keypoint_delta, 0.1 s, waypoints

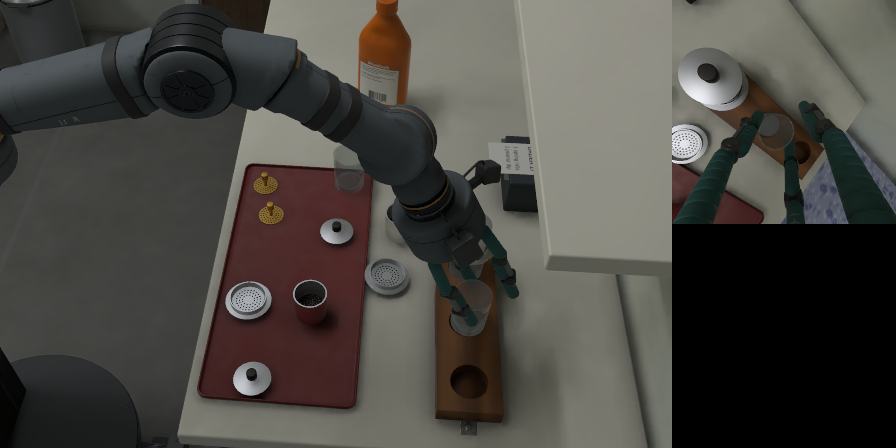R 195 884 623, 44 90 -4, 89 -44 -10, 60. Camera 979, 0 76 64, 100 0 0

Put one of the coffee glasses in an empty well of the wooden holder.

R500509500535483496465517504
